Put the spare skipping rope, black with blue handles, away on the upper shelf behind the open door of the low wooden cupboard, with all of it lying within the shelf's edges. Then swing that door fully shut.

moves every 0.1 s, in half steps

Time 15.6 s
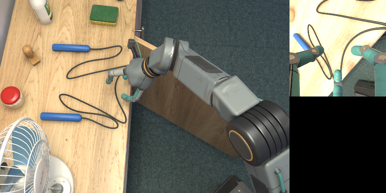C568 R482748356439579503579561495059t500462647i533519647m468519646e559665295

R405478440502500514500
R401484438502500514500
R399486436500500516500
R401488438500500516500
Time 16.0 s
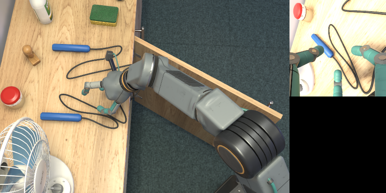C568 R464745345433574504574567496060t500462647i533519647m468519646e552664289

R405488440502500514500
R413490446501500513500
R433490457501500510500
R457494471
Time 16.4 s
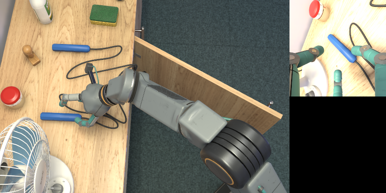C568 R450743336428569504569572496060t500462647i533519647m468519646e546665285

R478494484501500504500
hold
hold
hold
hold
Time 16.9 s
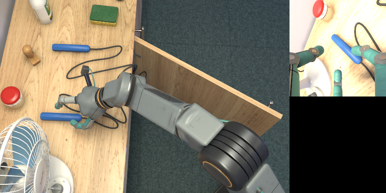C568 R448743335427568505568573496060t500462647i533519647m468519646e545665284

hold
hold
R503498500
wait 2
R491510502
R480524501498500501500
R464544502500500503500
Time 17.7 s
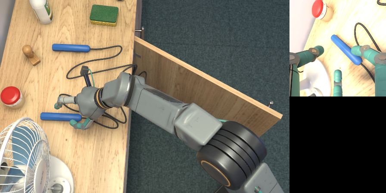C568 R447745335427568504568573496060t500462647i533519647m468519646e544667285

R459554501
R466556500500500503500
R480546501
R493532501
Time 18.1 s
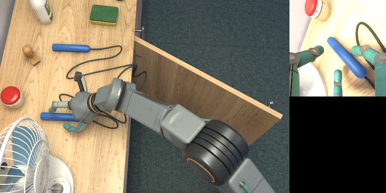C568 R440754336426567504567574496060t500462647i533519647m468519646e538673288

R497520500
R500510500
hold
hold
